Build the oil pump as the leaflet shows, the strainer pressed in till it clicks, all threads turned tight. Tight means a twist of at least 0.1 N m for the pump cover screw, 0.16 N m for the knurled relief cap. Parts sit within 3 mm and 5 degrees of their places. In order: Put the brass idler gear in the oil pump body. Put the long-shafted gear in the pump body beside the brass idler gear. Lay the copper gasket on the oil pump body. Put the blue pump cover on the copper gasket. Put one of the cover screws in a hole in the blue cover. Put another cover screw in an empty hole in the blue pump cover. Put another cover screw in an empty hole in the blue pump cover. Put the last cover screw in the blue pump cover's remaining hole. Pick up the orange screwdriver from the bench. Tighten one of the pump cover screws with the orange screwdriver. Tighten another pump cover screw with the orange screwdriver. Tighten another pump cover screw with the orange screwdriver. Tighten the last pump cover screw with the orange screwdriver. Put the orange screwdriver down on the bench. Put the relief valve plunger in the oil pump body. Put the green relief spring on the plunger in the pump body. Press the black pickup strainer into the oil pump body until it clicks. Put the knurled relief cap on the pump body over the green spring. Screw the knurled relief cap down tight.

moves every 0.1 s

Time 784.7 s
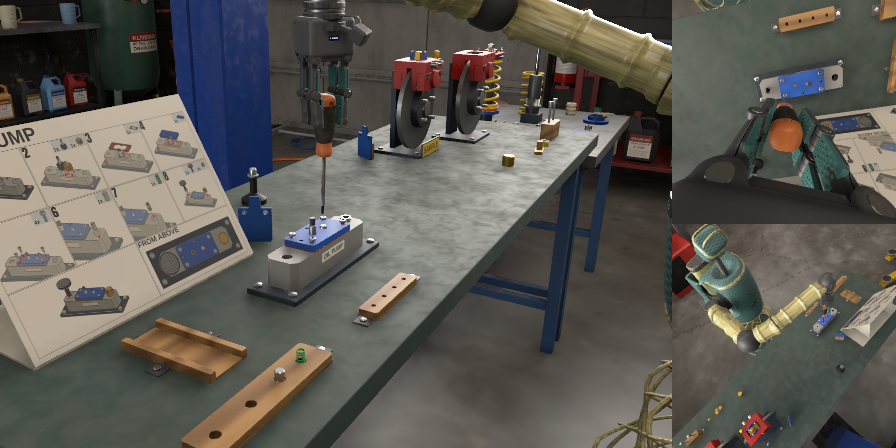C521 R495550508500600501421500438031e577511594

R501500500500447500500
R501500501500447500500
R500500501501447500500
R500500500501447500500e495514500
R500499500500447500500
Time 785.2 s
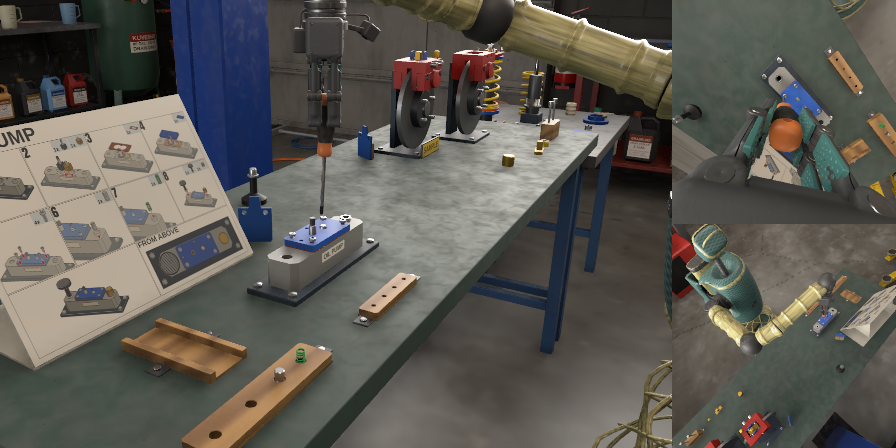C521 R495550508499600501508501400031e575518595

R500501501500450499500
R500500501500468500500
hold
hold
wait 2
R501500499
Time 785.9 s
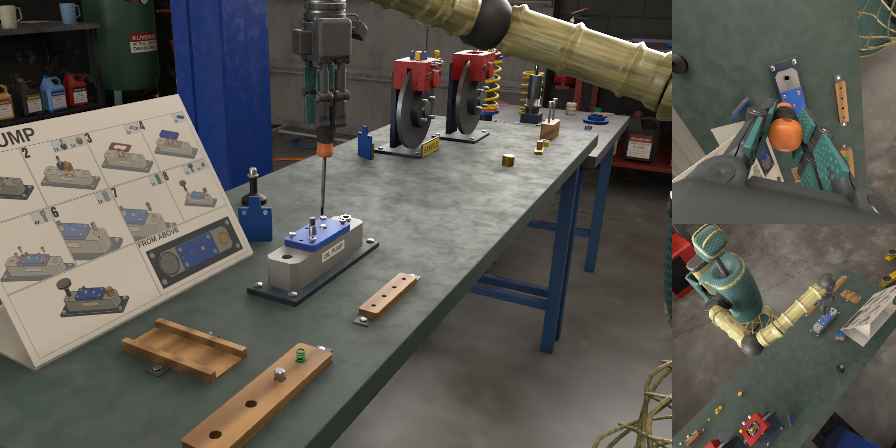C521 R495550509499600500544501410031e574521595

R501502499
R501504500
R501504500
R500503500501503500500
R500503499501521500500
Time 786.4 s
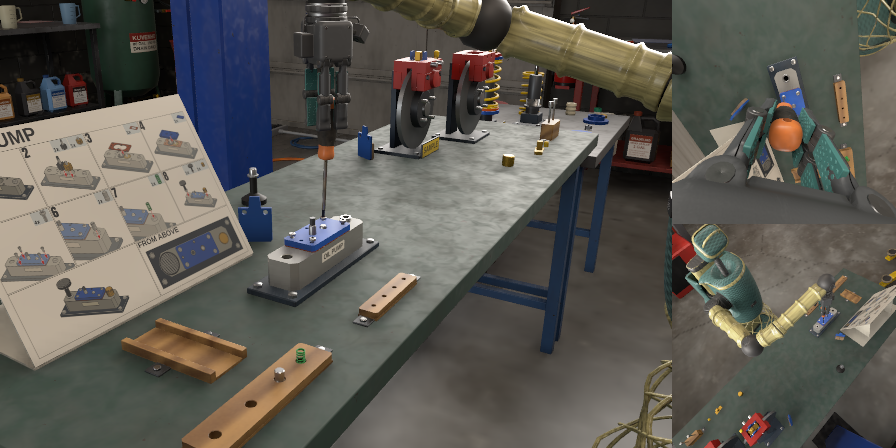C521 R495551509499600500543500410031e574521596

R500503499501542500500
R500503499500552500500
R499503500500554500500e502492499
R499503500501554500500
R499503500501554500500
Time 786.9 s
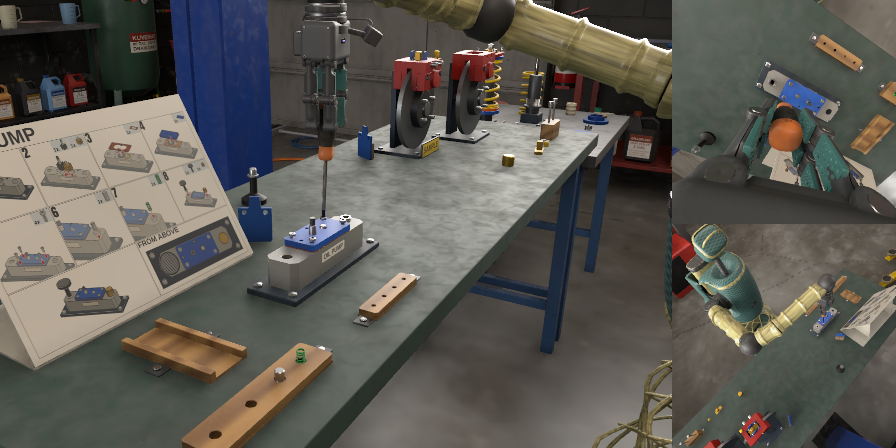C521 R495551508500600499458499409031e575516595

R499503500502554500500
R499503500502554500500e503488497
R499503500501554500500
R499503501501554499500
R499503501501554499500
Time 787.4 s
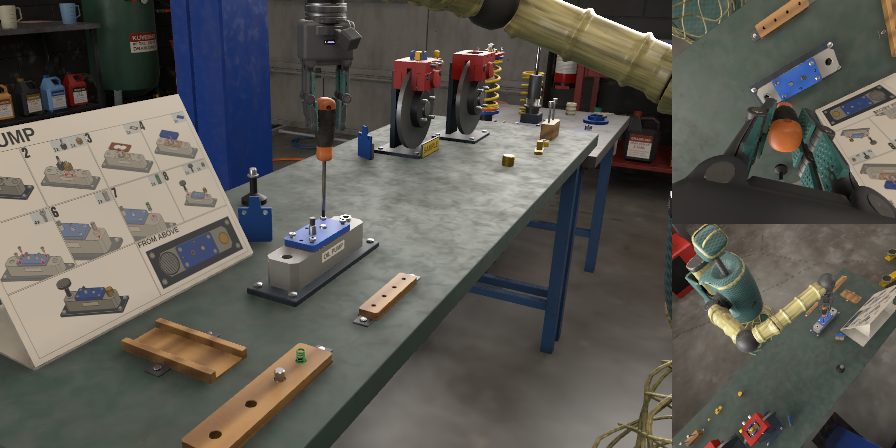C521 R495551508499600500401499486031e577510594

R499503501501554499500
R499503501501554500500
R499502501501554500500e504488496
R499502501501554500500
R498502502501554500500
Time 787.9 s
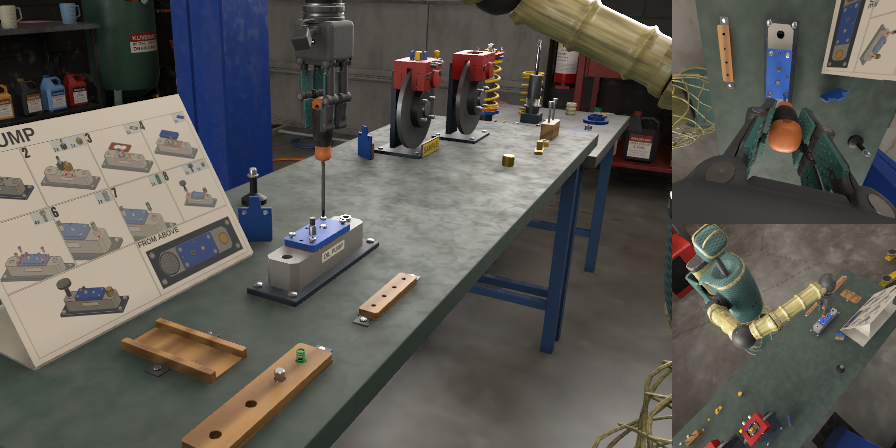C521 R495551508500600500427500568031e580503593

R499502502501554500500
R499502502502554501500
R500502502502554501500
R499502502502554500500
R499502502502554500500
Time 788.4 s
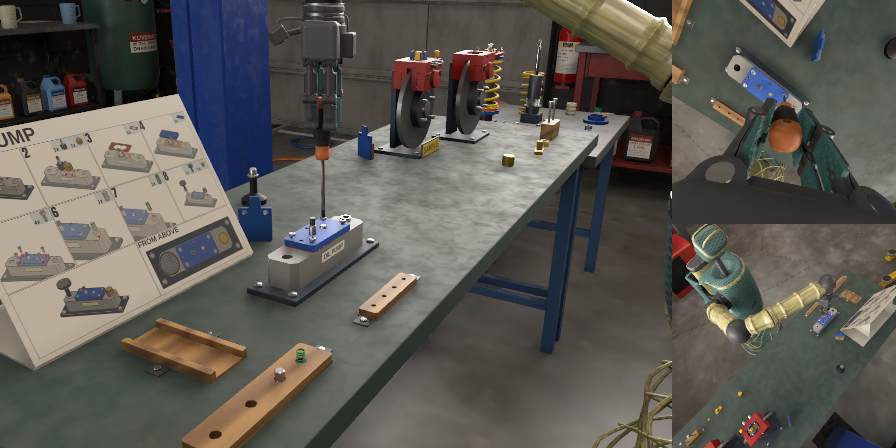C521 R494552508499600498517502599031e584493590

R500502502503553500500
R501502502502553500500e506480489
R501501502502550499500
R500499502502532499500
R500496501
